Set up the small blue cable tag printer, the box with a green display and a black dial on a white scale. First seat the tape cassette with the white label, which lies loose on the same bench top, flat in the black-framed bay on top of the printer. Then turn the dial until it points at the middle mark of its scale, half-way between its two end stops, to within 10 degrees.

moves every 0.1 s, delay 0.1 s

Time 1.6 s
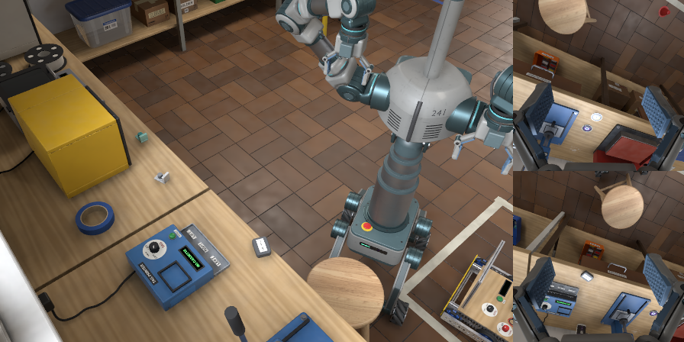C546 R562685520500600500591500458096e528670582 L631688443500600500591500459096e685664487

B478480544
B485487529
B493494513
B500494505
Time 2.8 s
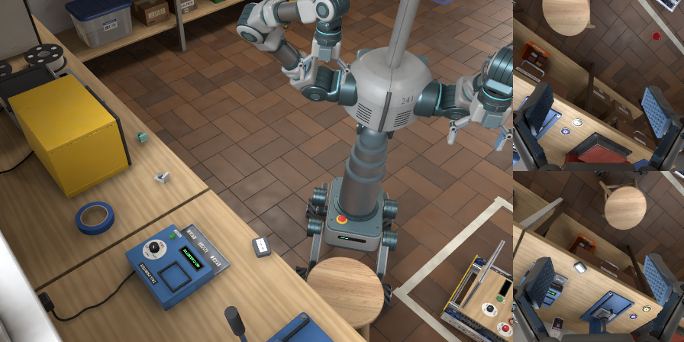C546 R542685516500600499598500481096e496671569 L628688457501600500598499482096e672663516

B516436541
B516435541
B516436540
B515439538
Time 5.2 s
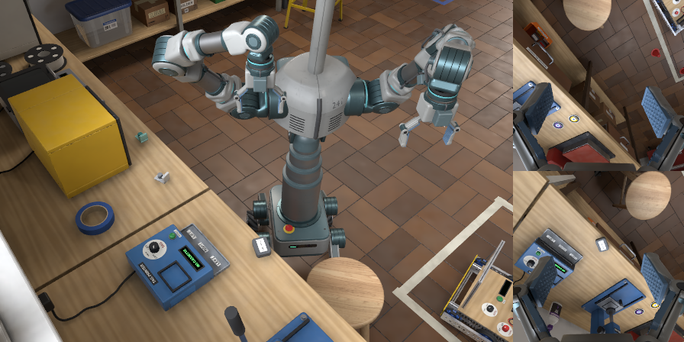C546 R503691489500600500600500496092e441672527 L601688458500600500600500508096e627664528

R502539475500519500500
R502541474500519499500e497510487
R501541473500519500500e500508488
R501541473499519500500e501510485
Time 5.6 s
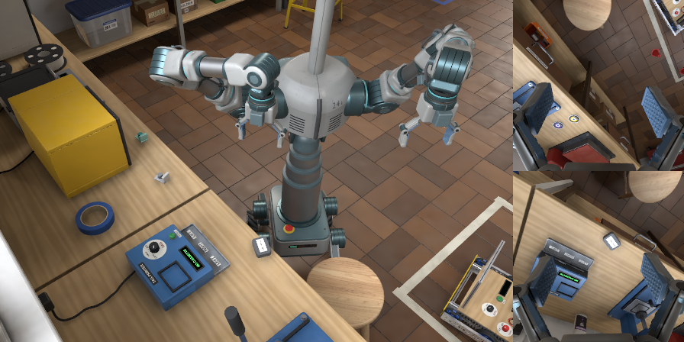C546 R503708477500600501595500468092e440676522 L601688458500600500600500508096e627664528

R502541473499519500500e499517478
R502541473499519500500e501518476
R502542473499519500500e504514479
R502542473499520500500e506512481
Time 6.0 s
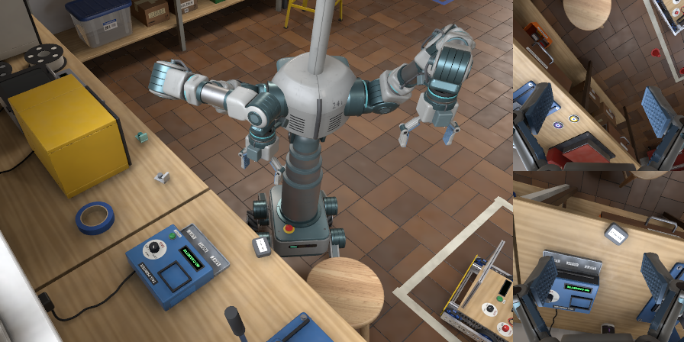C546 R504727465500600501582501443092e440682514 L601688458500600500600500508096e627664528

R502541473499520500500e508511481
R501542474499519500500e509512481
R501544477499519500500e509513481
R501545480499519500500e508514482
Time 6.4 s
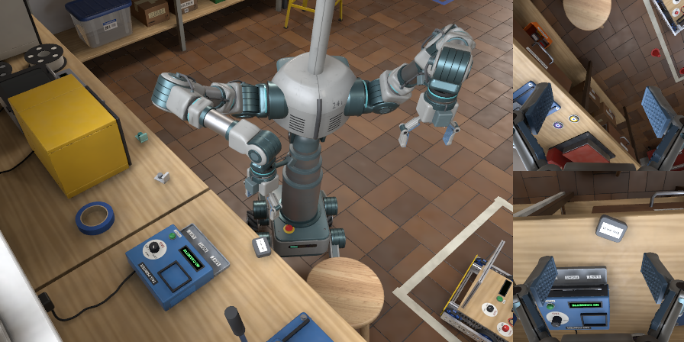C546 R504746453500600501562501421092e443687506 L601688458500600500600500508096e627664528

R501542486499519500500e505516483
R501538491499519500500e501521484
R501530496499517500500e500518488
R501521500499514500500
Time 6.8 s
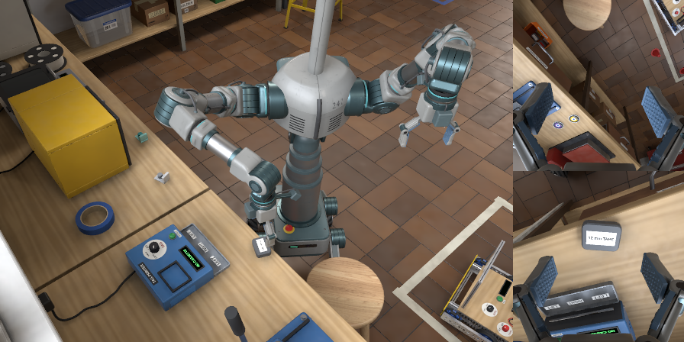C546 R505764447500600501537501407092e445694499 L601688458500600500600500508096e627663528

R500510501499508500500
hold
hold
hold
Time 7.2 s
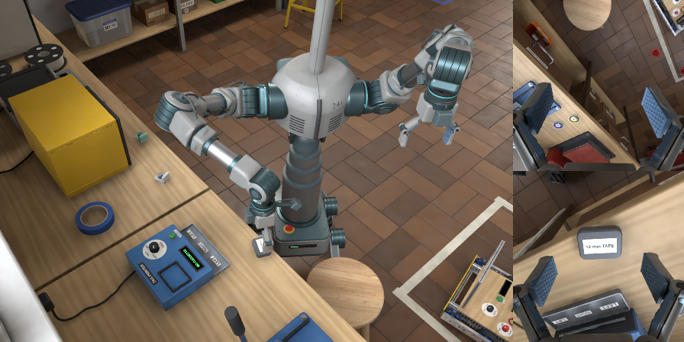C546 R505769447500600500528500404092e445696498 L601688458500600500600500508096e627664528

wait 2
R501497502
hold
R500497502
hold
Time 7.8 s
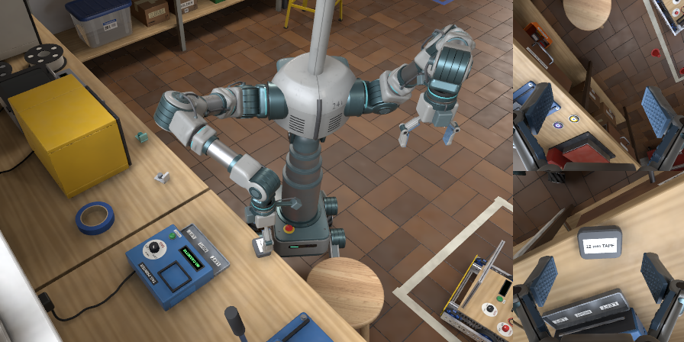C546 R505768447500600500528500404092e444696498 L601688458500600500600500508096e627664528

hold
hold
R500507500500499500496
R499515499500499500492
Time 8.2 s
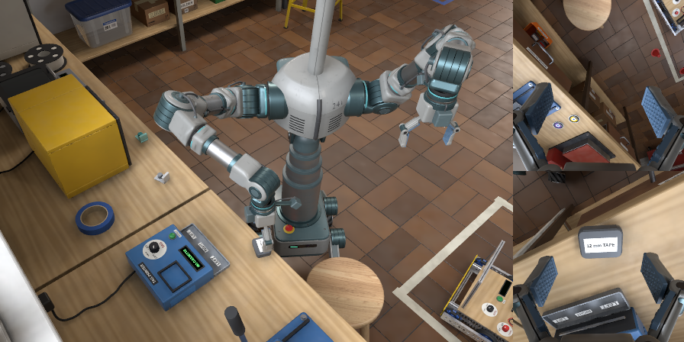C546 R505769447500600500528500404092e444696498 L601688458500600500600500508096e627664528

R499520499500499500500e498515492
R499519500499499500492e499513493
R500514501
R500508501
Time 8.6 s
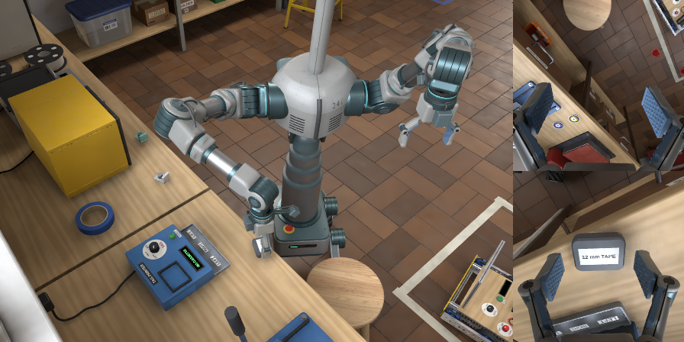C546 R504777447500600500530500405078e444701496 L601688458500600500600500508096e627663528

R501503500
hold
hold
R500498502500500500474
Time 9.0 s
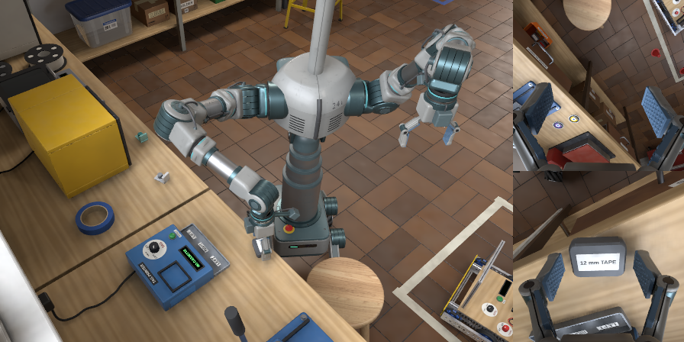C546 R504779447500600500530500405078e444702495 L601688458500600500600500508096e627664528

hold
hold
hold
R500497501
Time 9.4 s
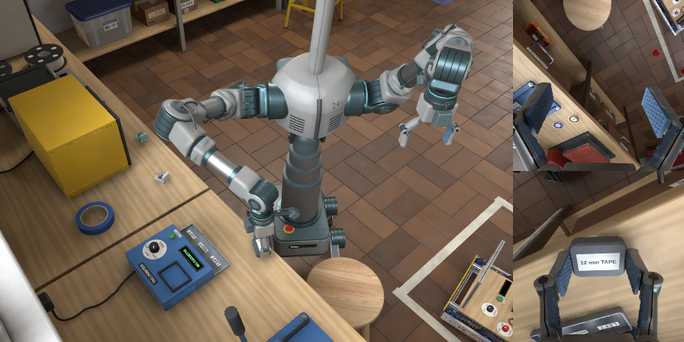C546 R504779447500600500530500405059e444702496 L601688458500600500600500508096e627664528

R500488501
R501476501
R500463500500498500490
R497455499500496500500
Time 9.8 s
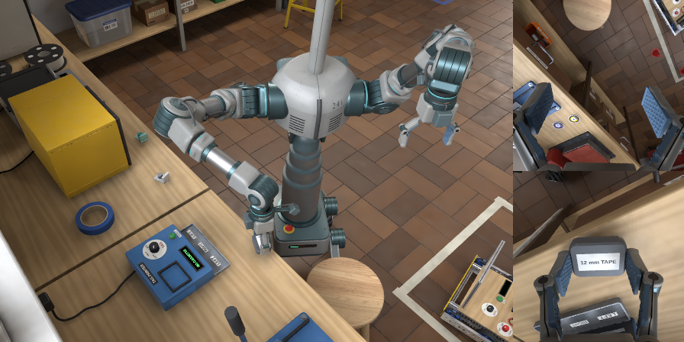C546 R504773447500600500530500405059e443700497 L601688458500600500600500508096e627664528

R488454495500494500500e498489508
R477460489500493500500e496492508
R465473483500493500500e492501506
R457487479500494500500e491508502
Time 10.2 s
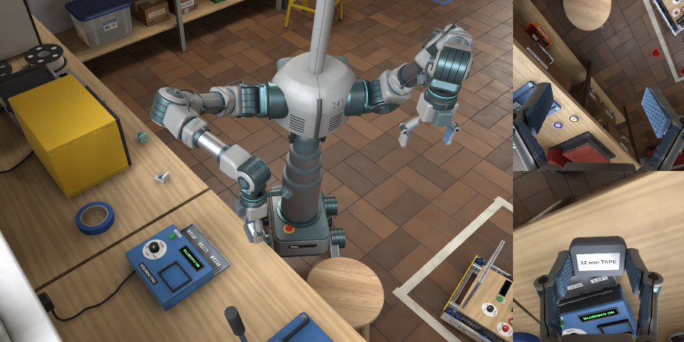C546 R497755443500600500539499408059e441695501 L601688458500600500600500508096e627663528

R454496477500494500500e492510500
R454499477500493501500
R453500477500493501500
R454500477500493501500
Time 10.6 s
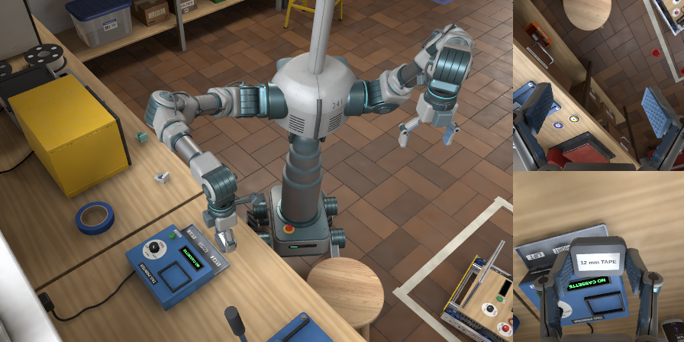C546 R477753432501600501548500412059e437699503 L600688458500600500600500508096e627664528

R454500476499493501500
R454500477499493501500
R458500479499493501500
R463499481499493501500
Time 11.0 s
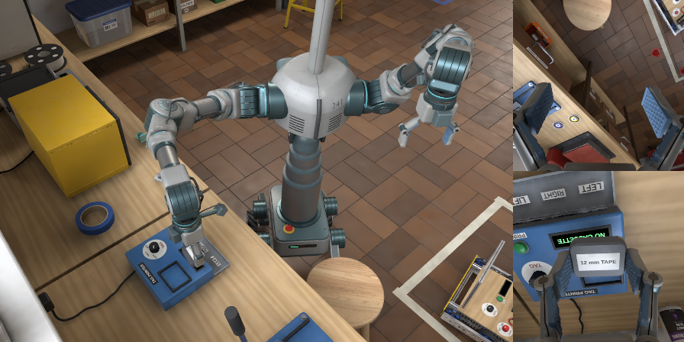C546 R457754422501600501557500418059e436704500 L600688458500600500600500508096e627663528

R472499486499494501500
R481499490499495501500
R491499495
hold
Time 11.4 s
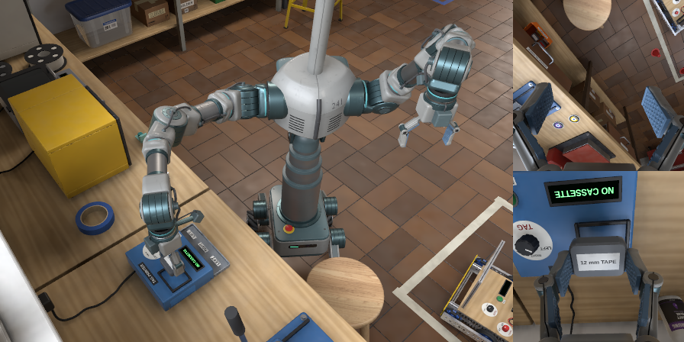C546 R446754415501600500563500423059e439707496 L600688458500600500600499508096e627663528

R501498501
hold
hold
R503502500500499500500
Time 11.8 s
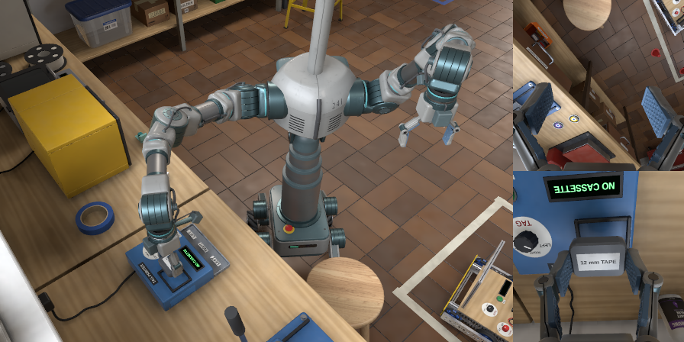C546 R445754415500600500563500423059e439708496 L600688458500600500600500508096e627663528

R503507499
R503511498500499501500e507504493
R503512498500499501500
R503510499500499500500
